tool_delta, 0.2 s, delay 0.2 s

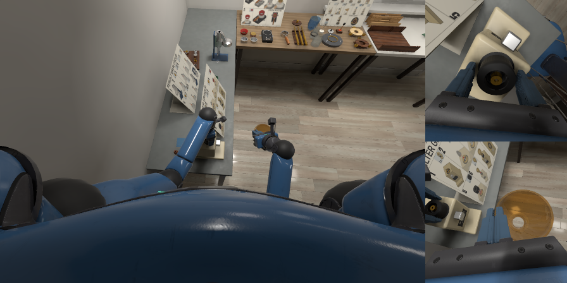R 212 679 358, -19 71 68, 97 0 26, 4. L -21 794 389, 0 100 0, 31 0 -95, 72. Base. Camera 988, 0 91 42, 100 0 0

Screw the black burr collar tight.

R500500500 L500501500500500500476
